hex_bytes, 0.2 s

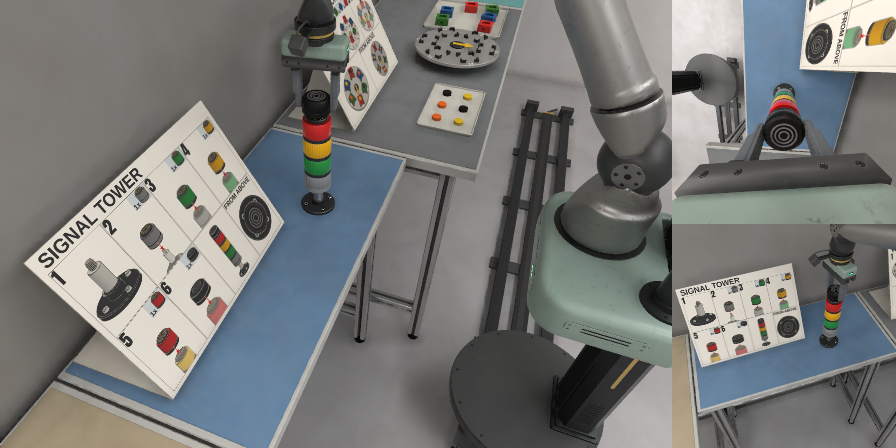R -30 477 812, 0 100 0, -98 0 19, 55. Camera 736, 1 70 71, 100 -1 0

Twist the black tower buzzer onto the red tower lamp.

7FE80081B8008008008D5
